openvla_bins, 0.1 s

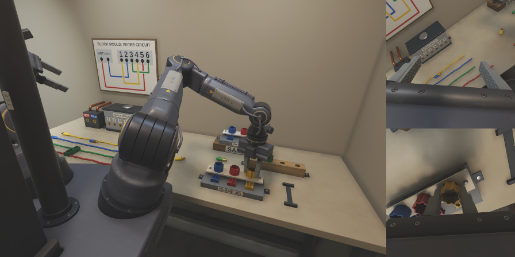R 216 158 749, -2 93 38, 74 27 -61, 33. L -481 -177 734, 50 28 82, 55 63 -55, 110. Base. Camera 491, 2 -92 -38

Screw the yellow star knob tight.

128 128 129 129 127 128 102 128 128 128 128 128 128 255 128 128 128
